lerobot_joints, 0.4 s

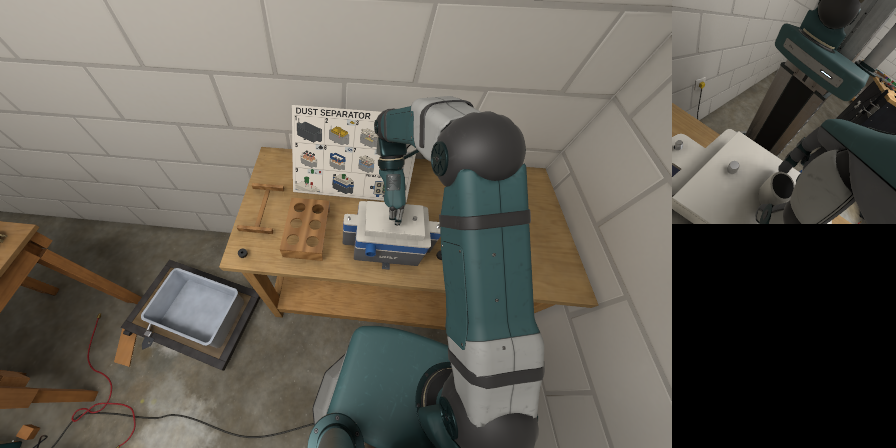R joints -28 45 84 87 -161, 468 190 185, 8 -18 -98, -97 -23 -4, 25, tips 16 19 124, 16 75 125, 7 44 70. Torso joints 709. Base. Head 21 58. Camera 4 197 826, 49 19 -85, 35 -94 0
{"j1.pos": -28.1, "j2.pos": 45.1, "j3.pos": 84.0, "j4.pos": 87.3, "j5.pos": -161.3, "grip.pos": 26, "thumb_x.pos": 15.6, "thumb_y.pos": 19.4, "thumb_z.pos": 124.0, "index_x.pos": 15.5, "index_y.pos": 74.6, "index_z.pos": 125.0, "middle_x.pos": 6.6, "middle_y.pos": 44.1, "middle_z.pos": 70.2, "t1.pos": 708.9, "forward.pos": 0.0, "left.pos": 0.0, "turn_left.pos": 0.0, "pan.pos": 20.6, "tilt.pos": 58.3}

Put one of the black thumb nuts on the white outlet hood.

{"j1.pos": -28.1, "j2.pos": 44.7, "j3.pos": 83.9, "j4.pos": 87.7, "j5.pos": -161.3, "grip.pos": 26, "thumb_x.pos": 15.7, "thumb_y.pos": 19.6, "thumb_z.pos": 124.0, "index_x.pos": 15.6, "index_y.pos": 75.2, "index_z.pos": 125.1, "middle_x.pos": 6.6, "middle_y.pos": 43.8, "middle_z.pos": 73.4, "t1.pos": 709.0, "forward.pos": 0.0, "left.pos": 0.0, "turn_left.pos": 0.0, "pan.pos": 20.6, "tilt.pos": 58.3}
